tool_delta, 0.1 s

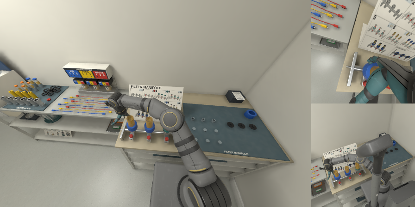R -228 593 379, -37 81 -45, 51 58 64, 81, tips 12 -31 89, 19 110 90, 10 108 92. Base. Camera 1550, 0 73 69, 100 0 0

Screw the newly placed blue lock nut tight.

R470519481509500501500t499501500i499500500m494508495 B500500500
